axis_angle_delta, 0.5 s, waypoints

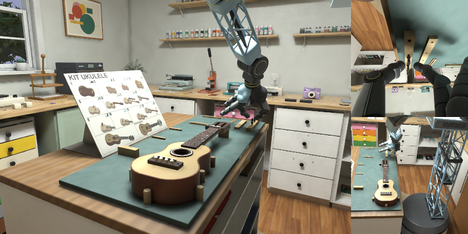R 398 -189 79, 6 -58 -81, 100 1 7, 19, tips 0 -23 176, 30 125 157, 0 20 178, -30 124 157. Base. Camera 198 908 307, 46 -86 -22, -88 -47 1

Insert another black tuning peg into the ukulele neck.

position: 0.0 -0.9 -1.4; rotation: 0.65 0.31 0.70 0.1; gripper: 1.9; thumb: 0.0 0.0 0.0; index: 0.0 0.0 0.0; middle: 0.0 -0.1 0.0; ring: 0.0 0.0 0.0
base: 0.0 0.0 0.0
